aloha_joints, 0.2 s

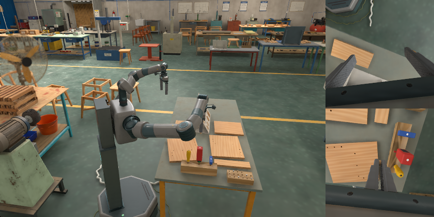R joints 116 55 -95 102 -73 102 -101, 564 -349 315, 1 -1 -100, -50 -86 0, 6. L joints 121 58 -96 95 -72 108 -142, 561 417 358, 0 0 -100, 0 100 0, 128. Torso joints 623. Base. Camera -230 -1623 1220, 32 84 -44, 93 -36 -1
[2.103, 1.020, -1.676, 1.650, -1.259, 1.893, -2.475, 1.00, 2.019, 0.959, -1.659, 1.782, -1.271, 1.784, -1.771, 0.05, 0.623, 0.000, 0.000, 0.000]

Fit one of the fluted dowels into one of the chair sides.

[2.104, 1.020, -1.676, 1.649, -1.259, 1.894, -2.475, 1.00, 2.021, 0.919, -1.651, 1.942, -1.213, 1.724, -1.573, 0.00, 0.622, 0.000, 0.000, 0.000]
